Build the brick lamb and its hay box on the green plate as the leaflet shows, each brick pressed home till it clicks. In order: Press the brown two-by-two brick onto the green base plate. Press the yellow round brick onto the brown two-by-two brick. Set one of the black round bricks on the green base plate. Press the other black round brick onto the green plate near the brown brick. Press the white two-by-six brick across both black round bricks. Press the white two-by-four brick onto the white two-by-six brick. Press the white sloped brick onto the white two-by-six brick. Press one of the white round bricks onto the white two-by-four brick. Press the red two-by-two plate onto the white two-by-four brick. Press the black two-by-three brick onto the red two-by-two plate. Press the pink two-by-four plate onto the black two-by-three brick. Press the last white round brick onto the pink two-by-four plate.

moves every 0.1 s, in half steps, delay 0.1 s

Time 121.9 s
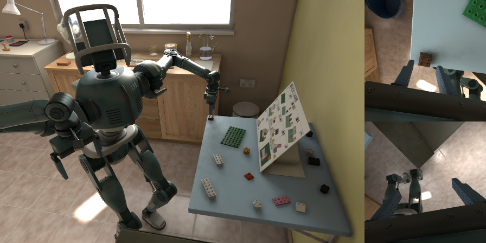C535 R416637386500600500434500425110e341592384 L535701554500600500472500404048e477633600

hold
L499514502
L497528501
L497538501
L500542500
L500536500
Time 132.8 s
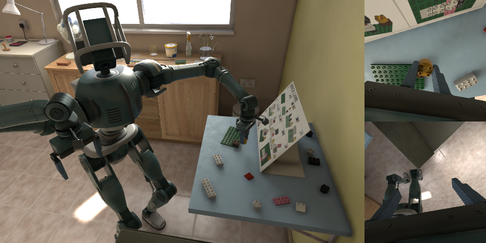C535 R416637386500600500434500425110e341592383 L566699484500600500439500421029e531628549

L475512531499476502500
L486516518501486503500
L495512507502494501500
L499506502
hold
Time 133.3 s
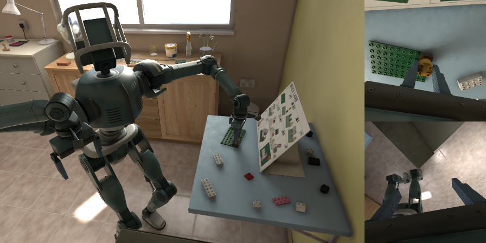C535 R416637386500600500434500425110e341592383 L561702491499600501454500411029e528629557

hold
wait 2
L503506499498498499500
L504510500499498497500
L502512501
L497510501
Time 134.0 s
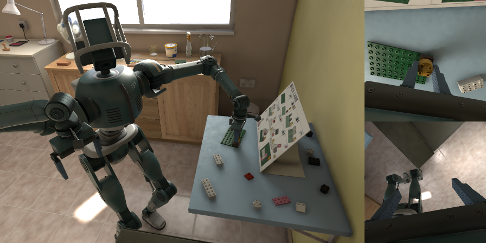C535 R416637386500600500434500425110e341592383 L561704491501600500455500411029e528630557

L496508500
L496508500
L498512499
L500518500
L500522500
